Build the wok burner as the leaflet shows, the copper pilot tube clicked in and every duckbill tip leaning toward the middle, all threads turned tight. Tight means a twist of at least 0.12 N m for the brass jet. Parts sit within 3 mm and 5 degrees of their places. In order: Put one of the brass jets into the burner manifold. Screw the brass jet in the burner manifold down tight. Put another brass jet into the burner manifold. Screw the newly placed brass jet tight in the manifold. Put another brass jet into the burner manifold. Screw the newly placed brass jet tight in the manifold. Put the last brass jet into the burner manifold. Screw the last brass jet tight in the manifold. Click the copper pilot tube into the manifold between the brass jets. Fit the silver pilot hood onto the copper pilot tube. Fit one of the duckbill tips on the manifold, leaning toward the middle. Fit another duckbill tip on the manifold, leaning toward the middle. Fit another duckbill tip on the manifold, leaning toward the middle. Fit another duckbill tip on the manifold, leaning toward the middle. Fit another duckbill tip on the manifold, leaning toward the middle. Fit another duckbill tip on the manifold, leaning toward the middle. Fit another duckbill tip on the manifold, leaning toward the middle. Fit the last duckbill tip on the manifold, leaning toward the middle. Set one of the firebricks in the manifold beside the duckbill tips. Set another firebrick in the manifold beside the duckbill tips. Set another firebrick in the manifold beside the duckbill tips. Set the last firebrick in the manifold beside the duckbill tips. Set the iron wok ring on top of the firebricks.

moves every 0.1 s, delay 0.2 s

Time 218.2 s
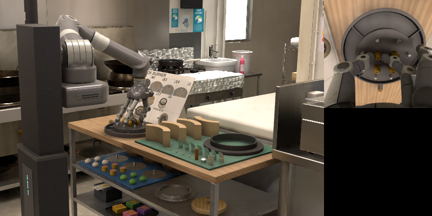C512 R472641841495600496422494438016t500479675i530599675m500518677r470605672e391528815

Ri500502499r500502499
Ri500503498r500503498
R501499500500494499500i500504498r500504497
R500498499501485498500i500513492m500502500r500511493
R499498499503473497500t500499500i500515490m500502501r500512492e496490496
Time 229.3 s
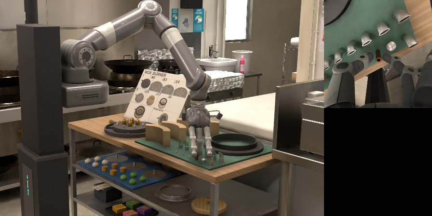C512 R538645724500600495509495401019t500478676i530623659m500520678r470624657e487511781

Rt500505500m500494500
Rt500504498i500502498m500493497
R500499500t500512494i500499501m500479490r500495504
R500495500t500520490i500496504m500467482r500493506
R500488500t500523488i500492506m500465480r500492506
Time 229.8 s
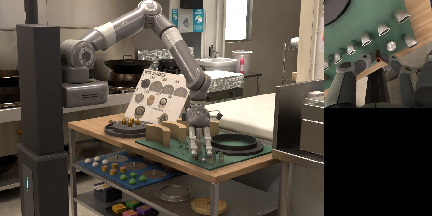C512 R538645724500600495509495401010t500483676i530622659m500516679r470624657e487511781

R499478501i500491507r500492506
R497470504500499500500t500522489i500492506r500492506
R491463515500498500500i500492505r500492505
R482461528500496500500r500492505e461472516
R475469540500494500500i500495503r500492505
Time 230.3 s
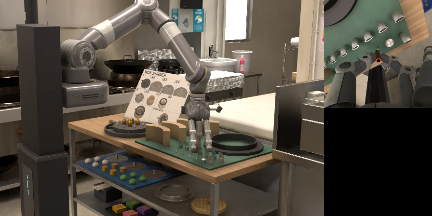C512 R538636725501600495509495401006t500485675i530612667m500514677r470613666e483504782

R470482548499493501500i500493504r500492505
R468491551499492501500i500493504r500492505
R468496552500491501500
R467498553500492501500
R467498552500492501500i500497501m500465480e453495515
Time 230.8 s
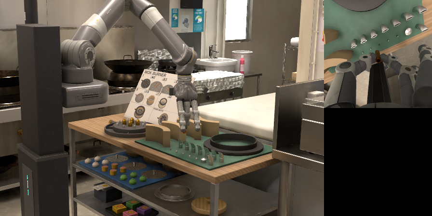C512 R524622746502600494520494402006t500485675i530602673m500514677r470601674e458491791

R467497552501492501500e453495511
R467497552501492501500
R467498551500492500500i500497501
R468498551500492500500
R467497552500492501500
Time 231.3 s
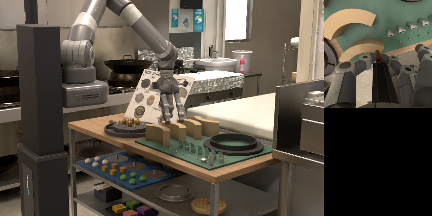C512 R506620775502600495535495407006t500485675i530597675m500514677r470598675e432488798

R467497551501492501500
R468498551501492501500e464504502
R468497552500492500500
R467497552500492500500
R467498551501492501500
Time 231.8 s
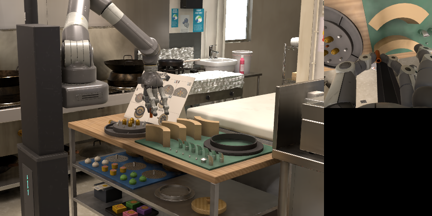C512 R488619803503600495549495413006t500485675i530595676m500514677r470598675e409489799

R468501550501492501500
R469506550501492500500
R472519544500493500500
R478531535500495501500e491528516
R488533520501497501500
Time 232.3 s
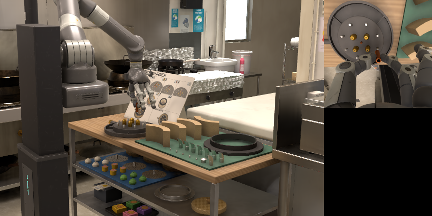C512 R470619832504600496562494421006t500485675i530595676m500514677r470598675e394494800

R496527507
R500514500
R501504499
hold
hold
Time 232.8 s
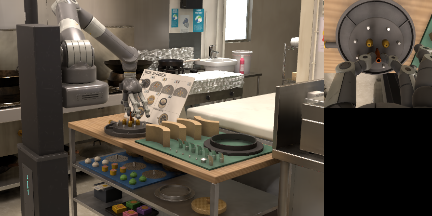C512 R463633842503600495566495425006t500485675i530595676m500514677r470598675e392505807

hold
hold
hold
R500499498
hold
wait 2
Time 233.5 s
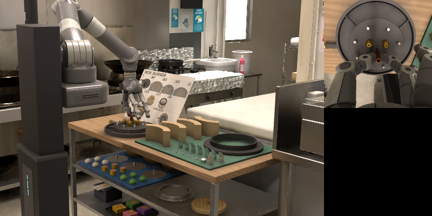C512 R464633841503600496566495425006t500485675i530595676m500514677r470598675e393504807

R500504501499500499500
R500507501498500499500
R500508501
R500508501
R500508500
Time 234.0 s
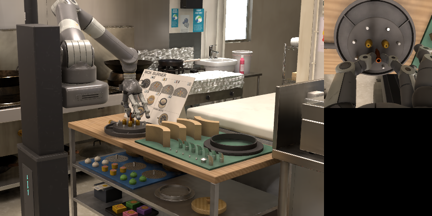C512 R463635841504600494566493425006t500485675i530595676m500514677r470598675e392506807

R500507500
R500506500
R500505500
R500507499
R500508499
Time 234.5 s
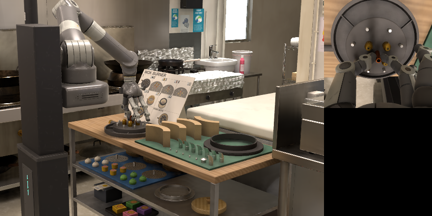C512 R464638842504600494566493425006t500485674i530595676m500514677r470598675e393509809

Rt500521491
hold
R500502499
hold
hold
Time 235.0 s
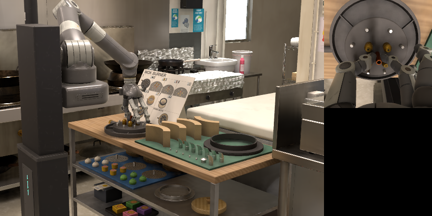C512 R464640842504600494566493425006t500485675i530595676m500514677r470598675e393509809

R500500499
R500498499
R500497500
R500496500
hold
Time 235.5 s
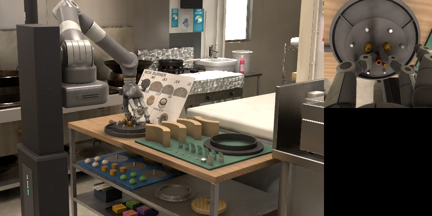C512 R464640842504600494566493425004t500485675i530595676m500513677r470598675e393509809

hold
hold
R500502499
R500504499
R500504500
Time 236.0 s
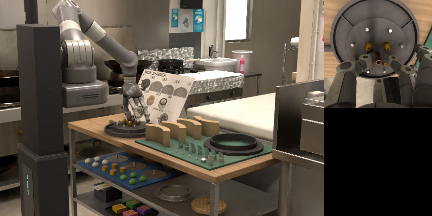C512 R464639842504600494566493425006t500485675i530595676m500514677r470598675e393509809

R500504500
R500506499
R500507499
R500509499
R500510499499500500500
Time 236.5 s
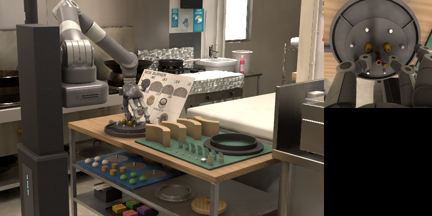C512 R464640842504600495566493425006t500485675i530595676m500514677r470598675e393509809

R500508499
hold
hold
R500503499
R500501499
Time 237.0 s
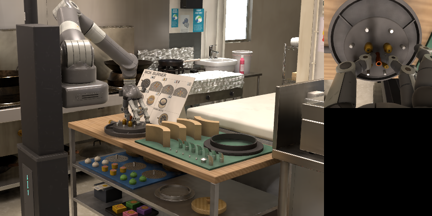C512 R464641842504600494566493425006t500485675i530595676m500514677r470598675e393511810

R500499499
R500497499
R500497499
hold
hold
R500499500t500512495m500482492
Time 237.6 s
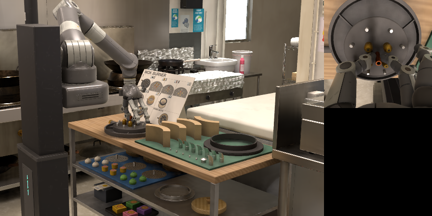C512 R464641842504600494566493425006t500484676i530595676m500513677r470598675e393510810

R500501500t500501500m500499500
Rt500498500m500501500
Rt500497500m500502500
Rt500496499m500503499
Rt500492500i500509496m500507500r500508496
Ri500517491m500507500r500515491
Rt500495500i500517490r500519488
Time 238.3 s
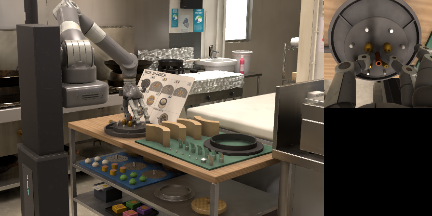C512 R463641842504600494566493425013t500481676i530595676m500517678r470598675e393510810

Rt500498500i500516489r500515489
Ri500514489r500511492
Ri500511492r500508493
hold
Ri500503498r500503497
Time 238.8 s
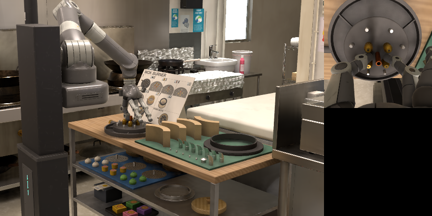C512 R463641842504600494566493425026t500474676i530618663m500524678r470620662e393510810

R500497499i500501499r500505496
R501492499
R501481498r500503497
R503470495500499500500i500503497e496482490
R511463483500497500500e501473485
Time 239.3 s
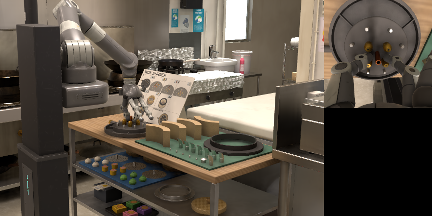C512 R464640842504600494566493425026t500474676i530623659m500524678r470624657e393509809

R521463469500496500500e510467483
R529475456500494501500e520469485
R533489449500493501500e528475490
R534498447500493500500
R535501446499493500500
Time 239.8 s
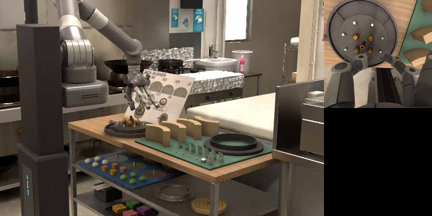C512 R472623829505600495570493429026t500474676i530622659m500524678r470625657e397494801

R535502446499493500500
R534502446500493500500
R534503446500493500500e542490490
R534502446500493500500
R534502447500493500500
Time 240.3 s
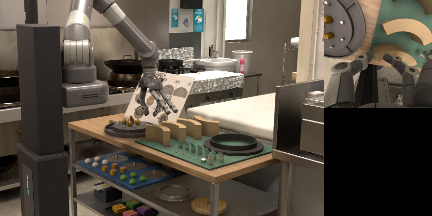C512 R491623800504600496580494440026t500474676i530622659m500524678r470625657e418484796

R535502446500493499500t500496500m500504500
R534503446500493499500
R534502446499493500500e545500481
R534502447499493500500e544503480
R534502446500493500500e544503476
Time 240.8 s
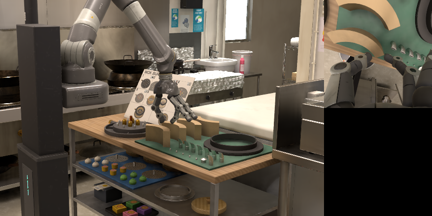C512 R510625770505600497587494452031t500472676i530622659m500526678r470625657e445480787

R534502446500493500500e542505474
R535502446500493499500e540507472
R534503447500493499500e539509470
R533506447500493500500e539512469
R532513450500493500500e540517469
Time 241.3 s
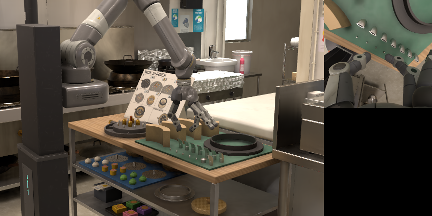C512 R529626740505600498593495465034t500470676i530622659m500527678r470625657e469483773

R529520455500494499500e537521471
R518524471500497499500
R508524487500499499500
R502514498
hold
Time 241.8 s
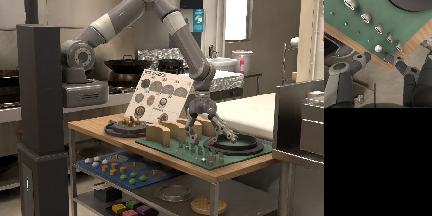C512 R544635716504600499597496476034t500470676i530622659m500528678r470625657e489493758

R499500501
hold
hold
hold
hold
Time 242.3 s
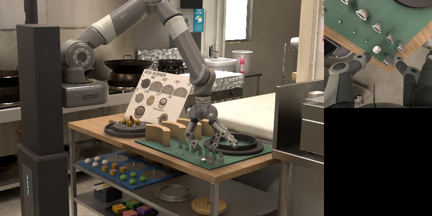C512 R545638715505600499597495476034t500470676i530622659m500528678r470625657e491495757

hold
R500500501
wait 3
R500508500
R500516500
R500520499
R499519500
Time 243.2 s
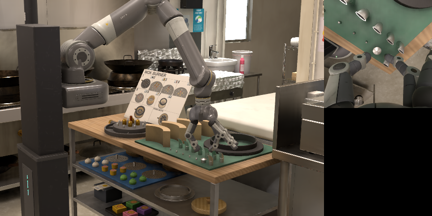C512 R545641716505600499597495476034t500470676i530622659m500528678r470625657e492495757

R499515500
R500511500t500504500i500502498m500497500
R501507500t500505500m500496500
R500503500t500505500
Rt500505500i500503497m500496500
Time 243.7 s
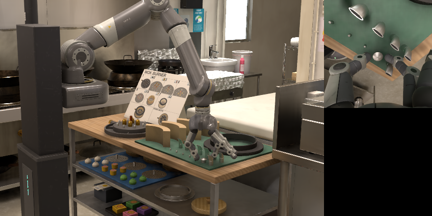C512 R545649716505600499597495476031t500472676i530622659m500526678r470625657e496501755

Rt500505500m500496500
Rt500501500m500501500
Rt500503498i500503498m500495498r500498502
Rt500506497i500499501m500489496r500493506
Rt500509497i500494505m500485495r500493506
R500499500i500492506r500492506
